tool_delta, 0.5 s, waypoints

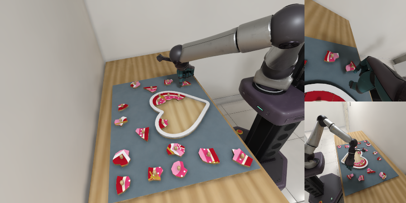R 116 491 731, 0 100 0, 44 0 90, 14, tips 15 26 125, 15 68 125, 6 43 73, -10 40 66, -21 40 59. Base. Camera 561, -7 64 76, 99 11 0

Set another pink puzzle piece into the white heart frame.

R503561516500500534500t500500500i500499500m500501501r500500500l500500500 B500500500
